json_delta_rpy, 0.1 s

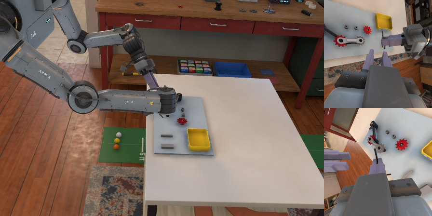R 561 87 133, -2 73 -69, 79 -40 -46, 3. L 499 148 180, 56 -42 -71, -16 -90 41, 26. Base. Camera 623 -1109 984, -5 81 -59, 99 12 7

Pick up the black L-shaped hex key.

{"right": {"position": {"x": 0.3, "y": 9.8, "z": 8.5}, "rotation": {"roll": 5.1, "pitch": 2.6, "yaw": -4.9}, "grip": 0.00}, "left": {"position": {"x": 5.1, "y": -4.1, "z": -6.5}}}
